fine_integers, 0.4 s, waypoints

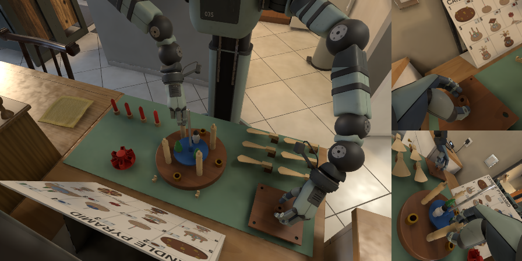R 513 5 117, 11 3 -99, 86 49 12, 8, tips 11 28 104, 20 52 106, 5 46 106, -9 37 47. L 660 349 52, -1 -45 -89, -100 1 0, 30, tips 12 -18 104, 20 -61 105, 5 -60 106, -8 -34 55. Base. Camera 968 244 646, -61 -25 -75, -36 93 -2
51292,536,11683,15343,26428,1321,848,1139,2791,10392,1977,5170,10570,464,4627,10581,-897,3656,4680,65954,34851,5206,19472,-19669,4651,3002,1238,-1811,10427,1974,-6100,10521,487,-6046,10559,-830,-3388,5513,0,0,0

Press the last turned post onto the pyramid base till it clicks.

51240,529,11760,15342,26430,1332,1664,1132,2232,10382,1977,5666,10564,465,5343,10580,-896,3664,4683,65920,34891,4554,19490,-19668,4667,1551,1239,-2408,10426,1973,-5254,10521,486,-5060,10560,-831,-3367,5501,-7,-11,0
